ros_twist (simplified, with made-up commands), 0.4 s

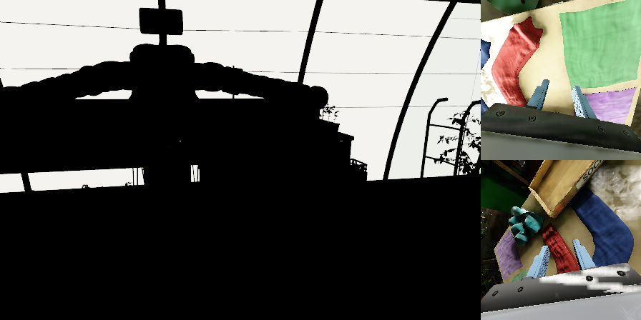R 699 10 967, 61 12 -78, -36 -83 -42, 46. L 676 339 969, 0 0 -100, 41 91 0, 46. Base. Camera 1862 -8 1282, -95 22 -23, 22 98 1

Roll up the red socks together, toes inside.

right_twist: {linear: {x: -0.094, y: -0.003, z: 0.009}, angular: {x: -0.12, y: -0.34, z: 0.52}}
right_gripper: {position: 0.046}
left_twist: {linear: {x: 0.090, y: 0.001, z: 0.008}, angular: {x: 0.01, y: 0.00, z: -0.50}}
left_gripper: {position: 0.046}
cmd_vel: {linear: {x: 0.000, y: 0.000}, angular: {z: 0.000}}
